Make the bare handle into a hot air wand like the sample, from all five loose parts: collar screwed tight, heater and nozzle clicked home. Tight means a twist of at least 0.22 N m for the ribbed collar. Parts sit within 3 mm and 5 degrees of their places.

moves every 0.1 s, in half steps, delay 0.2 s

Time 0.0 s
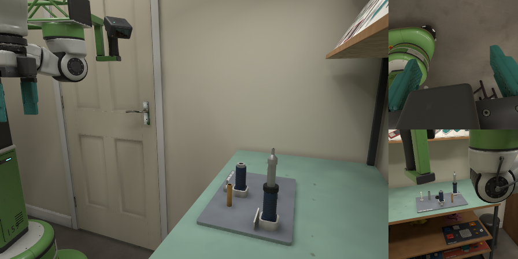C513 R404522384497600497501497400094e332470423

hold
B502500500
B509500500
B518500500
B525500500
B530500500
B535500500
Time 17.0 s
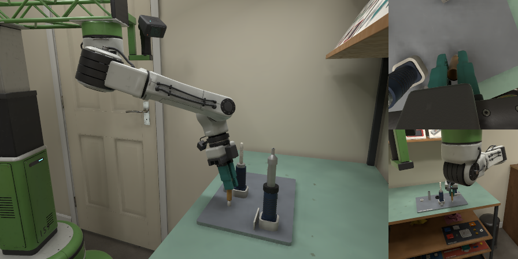C513 R527581426526594478436500423015e441495409

R503396506500486500500
R510400515500486500500
R519402528500484500500
R530412545500484502500
R537424558500484502500
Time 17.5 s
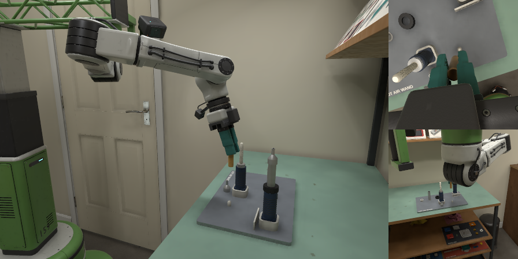C513 R529553429528594482446500416015e438479409

R542436563500486500500
R540448562502486498500
R527482541500488500500
R512516519500492500500
R503524506
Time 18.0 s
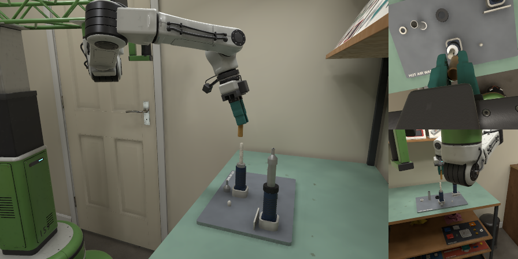C513 R538539444530594486458500409015e448472414

R500514500
R500506500500498500500
hold
hold
hold
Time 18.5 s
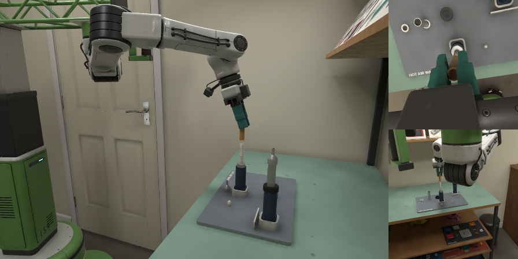C513 R539543445530594487460500408015e449474414

R498506498
R498514498
R500520500
R500522502
R500530500
R500540500
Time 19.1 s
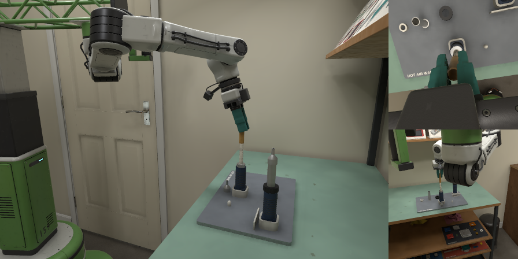C513 R539547445530594487460500408015e449476413

R500544500
R500544500
R498542500
R498542500
R500530500
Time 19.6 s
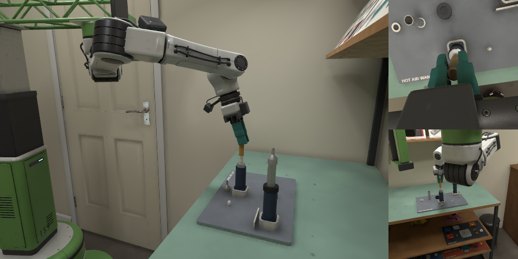C513 R539558444530594487460500408015e451482413

R500518500500500500519
R500508500
hold
R500500500
hold
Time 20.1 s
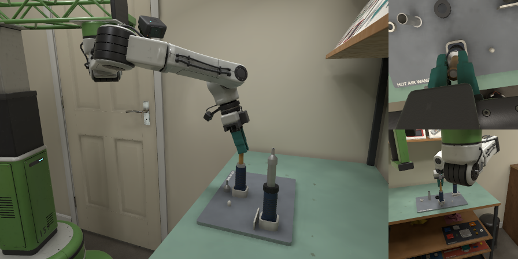C513 R539563444530594487460500408024e452485413

hold
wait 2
R500474500
R500448502500500500506
R507422505500500498500
R520420512
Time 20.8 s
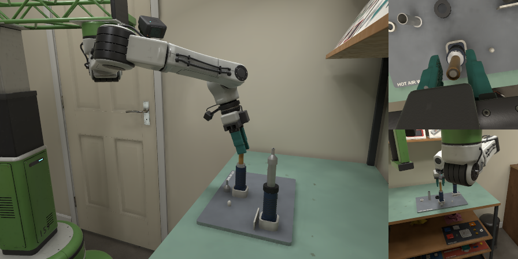C513 R539559444530594487460500408034e451482413

R539470525498500498500
R559532539
R563572541500500498500e572552530
R559580539e566562530
R555582536500500496500
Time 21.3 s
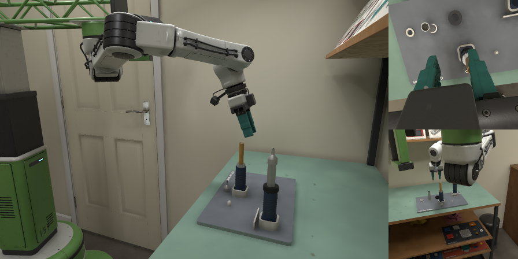C513 R548553451532594486460500408040e462482419

R548580532
R530568518
R511550507
R502530502
R500516500
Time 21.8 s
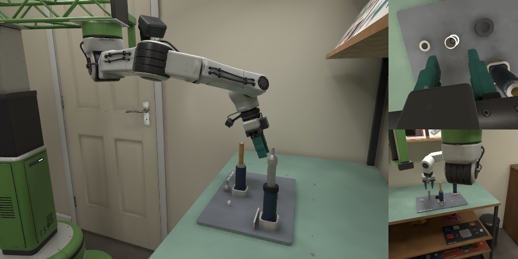C513 R560573458533593486460500408040e473495426

R500508500
hold
hold
hold
R510516497498498500500
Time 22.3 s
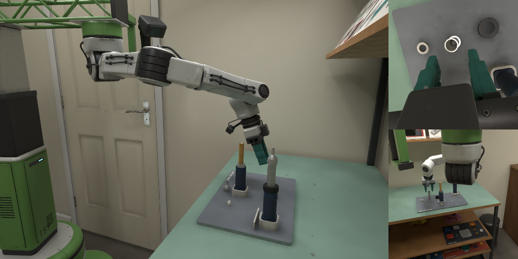C513 R560577458533593486460500408040e474496426

R519534492498498500494
R525544491
R525542489500500498487
R519534492
R511524493
